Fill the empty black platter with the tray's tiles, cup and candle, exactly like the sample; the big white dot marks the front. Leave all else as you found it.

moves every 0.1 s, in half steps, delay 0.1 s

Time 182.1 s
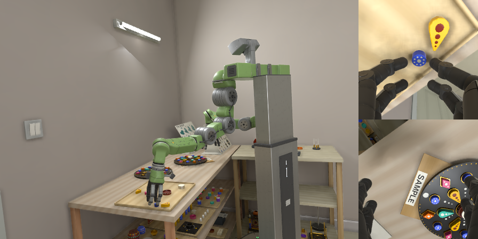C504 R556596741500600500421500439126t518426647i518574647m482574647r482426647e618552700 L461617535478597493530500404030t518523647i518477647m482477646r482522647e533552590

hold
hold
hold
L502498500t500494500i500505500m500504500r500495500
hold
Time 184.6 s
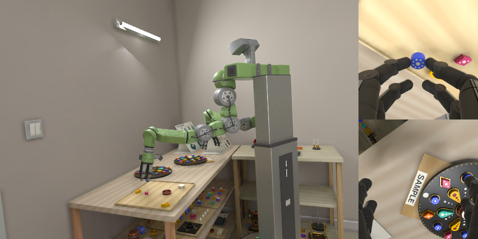C504 R556596741500600500421500439126t518426647i518574647m482574647r482426647e618552700 L441608605478597493530499405018t518516647i518482647m482485646r482514646e531550617

L467500623t500495498i500507498m500502499r500497499
L468502620i500508497m500503499
L468502620
L469504622t500495498r500499500
L471504614t500494498m500502500r500498500
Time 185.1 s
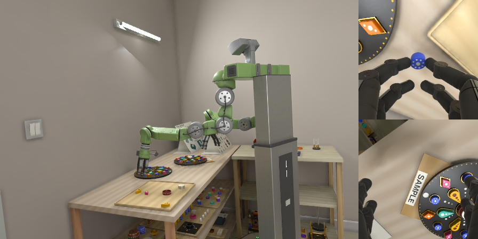C504 R556596741500600500421500439126t518426647i518574647m482574647r482426647e618552700 L431609639479597493530499405018t518516647i518483647m482487645r482511645e521546630

L475506603i500508498
L479506581
L485508558i500507498m500499500r500501500
L492506534t500496498i500506498m500498500r500502500
Lt500497499i500505499m500497501r500503501
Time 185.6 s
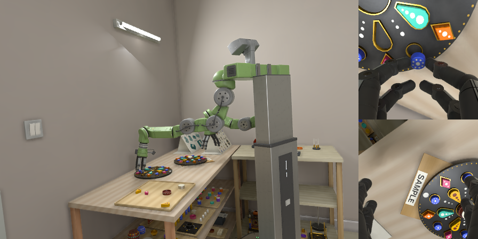C504 R556596742500600500421500439126t518426647i518574647m482574647r482426647e618552700 L425612660479597493530500405018t518516647i518482647m482488645r482511645e512542640

Li500504499m500497501r500503501
L504498497t500495499i500507498m500499500r500500501
Lt500494498i500508497m500502499r500498499
L504504499m500502499
L506512499t500496498i500506498m500501500r500500499
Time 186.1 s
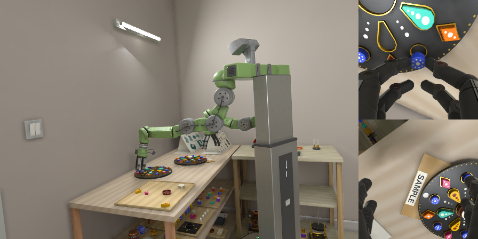C504 R556596741500600500421500439126t518426647i518574647m482574647r482426647e618552700 L425613660478597493530500405018t518516647i518482647m482487645r482511645e512542640

L506518499m500498501r500502501
L504516499t500497499i500505499
L502510500t500494498i500508497m500501499r500499499
L504508499t500493498i500510497m500504499r500496499
L504504499
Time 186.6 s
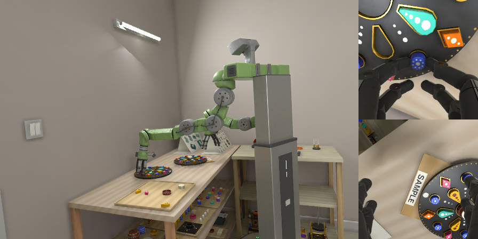C504 R556596741500600500421500439126t518426647i518574647m482574647r482426647e618552700 L426617660478597493530500405018t518516647i518482647m482487645r482511644e512544640

Lm500503499r500497499
Lt500494498i500509497m500500499r500500499
Lt500495499i500507498m500498501r500502501
Lt500496499i500505499m500496502r500504502
L502498500t500498499i500503499m500499501r500501501
Lt500500499i500501500m500502499r500498499
Lt500501500i500499500m500502499r500498499
Lt500501500i500498500m500500499r500500499
Lt500502500i500498500m500498500r500502500
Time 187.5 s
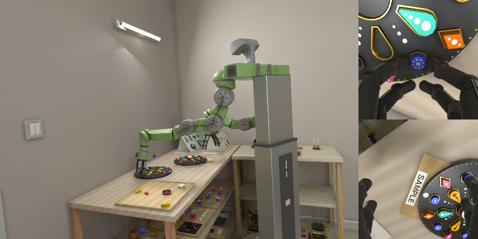C504 R556596741500600500421500439126t518426647i518574647m482574647r482426647e618552700 L426617660478597493530500405021t518517647i518481647m482489644r482509644e512544640

Lt500503500i500497500m500497500r500503500
L502490500t500506500i500495500m500492501r500510501
L502478500i500497500m500491502r500511502
L504470489500496500500m500492502r500510502
L508466468500490500500m500494501
L507468444500484500500r500503501
